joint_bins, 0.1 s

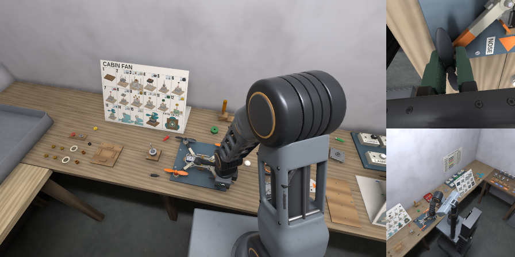R joints -23 26 142 -2 12 -61, 314 108 46, 0 -1 -100, 100 -7 0, 17. Torso joints 527. Base. Head 8 52. Camera 15 177 748, 61 9 -79, 14 -99 0

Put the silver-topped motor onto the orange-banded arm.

128 129 128 128 128 128 36 128 128 128 128 128 128
